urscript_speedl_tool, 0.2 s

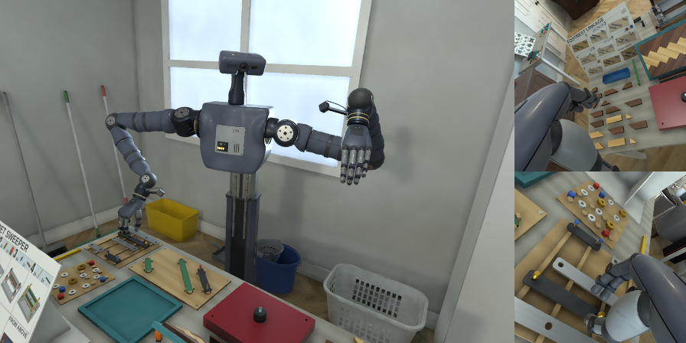R -492 661 1146, 0 100 0, -53 0 -85, 25, tips 15 27 125, 24 67 125, 6 67 126, -10 40 66, -21 39 60. L 264 248 810, 0 100 0, 27 0 96, 96, tips 15 12 123, 21 -106 124, 4 -106 125, -13 -107 122, -28 -104 102. Base. Camera 718, 2 30 95, 100 -6 0

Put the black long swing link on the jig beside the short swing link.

speedl(in_tool([0.000, 0.000, 0.000, 0.00, 0.00, 0.00]), a=5) # right
rq_move(186) # right
set_thumb([0.000, 0.000, 0.000]) # right
set_index([0.000, 0.000, 0.000]) # right
set_middle([0.000, 0.000, 0.000]) # right
set_ring([0.000, 0.000, 0.000]) # right
set_little([0.000, 0.000, 0.000]) # right
speedl(in_tool([0.000, 0.000, 0.000, 0.00, 0.00, 0.00]), a=5) # left
rq_move(0) # left
set_thumb([0.000, 0.000, 0.000]) # left
set_index([0.000, 0.000, 0.000]) # left
set_middle([0.000, 0.000, 0.000]) # left
set_ring([0.000, 0.000, 0.000]) # left
set_little([0.000, 0.000, 0.000]) # left
set_base([0.000, 0.000, 0.00])
